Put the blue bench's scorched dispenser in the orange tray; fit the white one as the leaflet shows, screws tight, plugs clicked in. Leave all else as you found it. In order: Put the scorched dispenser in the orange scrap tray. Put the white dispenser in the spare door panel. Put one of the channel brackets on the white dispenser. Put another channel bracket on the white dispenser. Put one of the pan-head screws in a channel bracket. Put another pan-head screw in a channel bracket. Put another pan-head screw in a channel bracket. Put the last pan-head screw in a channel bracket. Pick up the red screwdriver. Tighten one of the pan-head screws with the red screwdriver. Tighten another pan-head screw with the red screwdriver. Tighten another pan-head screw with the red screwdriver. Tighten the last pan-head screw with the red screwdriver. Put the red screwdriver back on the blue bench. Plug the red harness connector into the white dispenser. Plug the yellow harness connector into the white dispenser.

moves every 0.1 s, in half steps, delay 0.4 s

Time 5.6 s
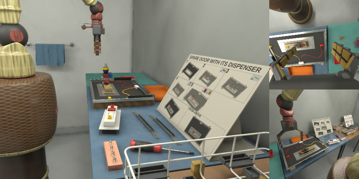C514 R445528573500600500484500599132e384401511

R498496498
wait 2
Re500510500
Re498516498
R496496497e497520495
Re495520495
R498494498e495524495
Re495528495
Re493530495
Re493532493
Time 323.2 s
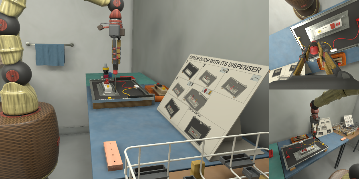C514 R479530515499600499520501598030e380440493

R500500498503620496500
R500500498501620496500
R499500496501622496500
R499500496501622496500
R499500496501614496500
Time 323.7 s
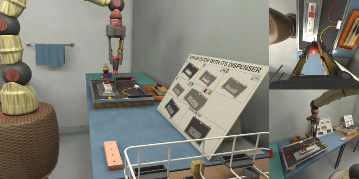C514 R479531515499600499596501530030e380440493

R498494498500574498500
R498488498500522498500
R500488498500458498500
R498490498500408498500
R498494498500384500500
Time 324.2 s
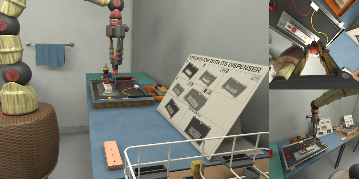C514 R479531514499600500575501434030e380440493

R498496500502380500500
R498496500502380500500
R498496500500378500500
R498496500500378500500
R498496500500378500500
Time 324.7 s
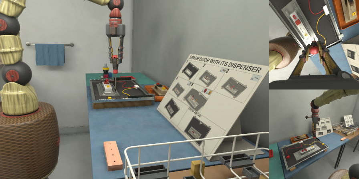C514 R479529515500600500599500486030e379440493

R496496497500380500500
R496496497500380500500
R496496497500380500500
R496498499500378500500
R496498497500378500500
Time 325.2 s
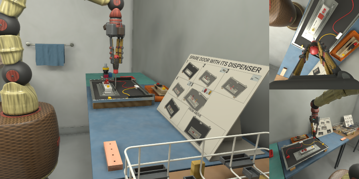C514 R479529515500600500560500580030e379440493

R496496497500378500500
R497496495500380500500
R496496497500380500500
R496496497500378500500
R499496496500378500500
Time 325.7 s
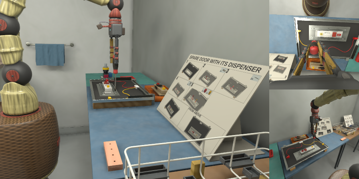C514 R479529515500600500458500591030e379440493

R499496496500378500500
R499496496500380500500
R499496496500380500500
R499498496500386500500
R498504498500426500500
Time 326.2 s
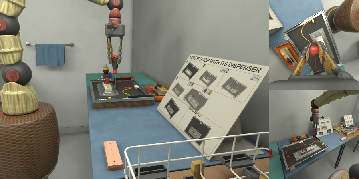C514 R478529515500600500400500507030e378440493

R498508498500470498500
R496506497
hold
hold
R500500498502500500500
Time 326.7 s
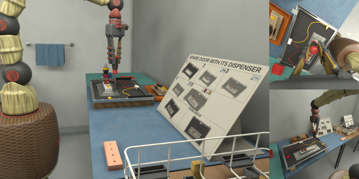C514 R479530515500600500429499429030e379440493

hold
hold
R496500499500548498500
R496500499500596498500
R498500500502620498500
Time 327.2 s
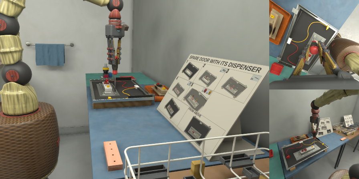C514 R479531514500600500430500428030e379440493

R498500500502622500500
R500500502502622500500
R498500502502622498500
R498500500502622498500
R498500500502624498500
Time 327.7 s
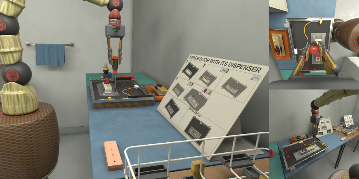C514 R478531515500600499401500483030e379440493

R500500500504624499500
R500500500502622498500
R500500500502622498500
R500500500502622498500
R500500498503622496500
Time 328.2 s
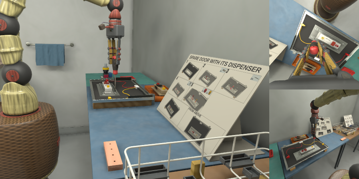C514 R478531515500600499439501579030e379440493

R500500498503622496500
R500500498503622496500
R500500498503622496500
R500500498503622496500
R500500498503622496500
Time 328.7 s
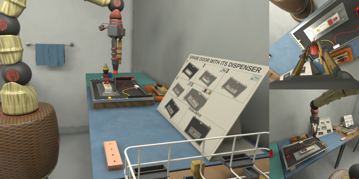C514 R479531515499600499539502592030e380440493

R500500498503622496500
R498500498503624496500
R498500498501624496500
R498500498501614496500
R498500498501574496500
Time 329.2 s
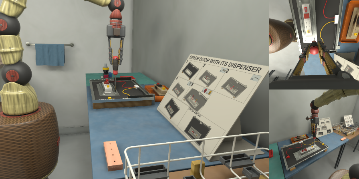C514 R479531515499600499600501510030e380440493

R500500498502532498500
R500500498
hold
R498498498
R498494498
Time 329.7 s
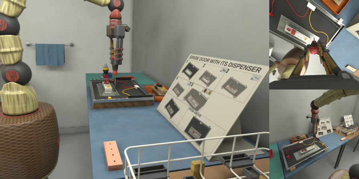C514 R479531515499600499572500431030e380440493

R498488498501492496500
R500486498501452496500
R500490500500408498500
R498496500500384500500
R498496500500380500500
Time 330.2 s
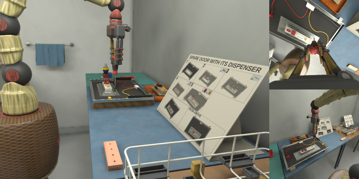C514 R479531514499600500571501430030e380440493

R498496498500380500500
R496496497500380500500
R496496499500378502500
R498496500500378502500
R498496500500378500500
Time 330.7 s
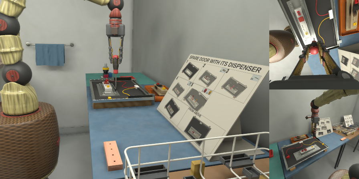C514 R479529515500600500600500507030e379440493

R498496498500380500500
R496496497500380500500
R496496497500378500500
R496498497500378500500
R496496497500378500500
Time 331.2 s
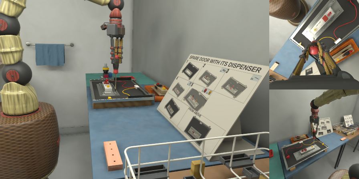C514 R479529515500600500541500591030e379440493

R496496497500380500500
R496496497500380500500
R496498497500378500500
R497496495500378500500
R499496496500378500500
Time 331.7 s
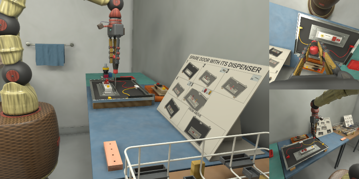C514 R479529515500600500440500580030e379440493

R499496496500380500500
R499498496500380500500
R499498496500386500500
R498502498500426500500
R498508498500478500500
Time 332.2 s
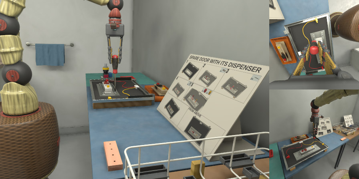C514 R478529515500600500401500485030e378440493

R496506497500542500500
R498502500502592498500
R498500500502618498500
R498500500502624498500
R498500500502624498500
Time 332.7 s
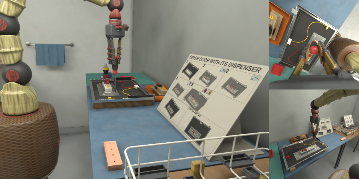C514 R479531515499600499427499432030e379440493

R500500502502626498500
R500500502502624498500
R500500500502616498500
R498500500504576499500
R498500498504534499500
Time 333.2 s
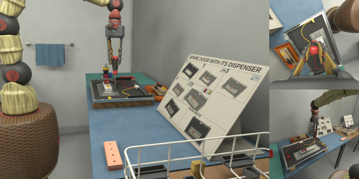C514 R478531515500600499404500528030e379440493

hold
hold
R500500500502546498500
R500500500502592498500
R500500500502616498500
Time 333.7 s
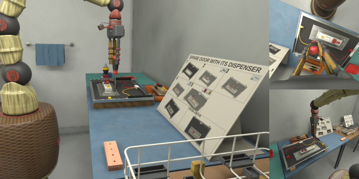C514 R479531515500600499442501581030e379440493

R500500500502620498500
R500500500503622496500
R500500498503622496500
R500500498503620496500
R500500498503614496500
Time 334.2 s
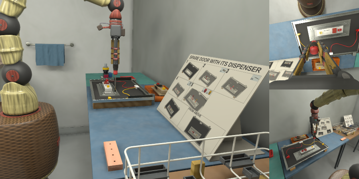C514 R479531515499600499498501600030e380440493

R500500498503576496500
R500500498503536496500
hold
hold
R500500498503546496500
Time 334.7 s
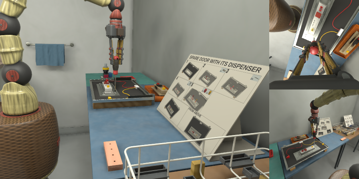C514 R479531515499600499582502558030e380440493

R500500498503586496500
R498500498503608496500
R498500498501610496500
R498500498501612496500
R498500498501606496500
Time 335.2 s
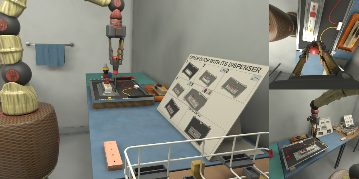C514 R479531515499600499593502537030e380440493

R500500498503572496500
hold
R500500498502514498500
hold
hold
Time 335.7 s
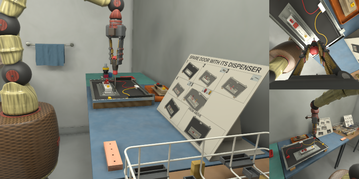C514 R479531515499600499588500453030e380440493

R498494498
R498488498503500496500
R498486498503462496500
R500486500502418498500
R498494500500390498500
R498498500500384500500
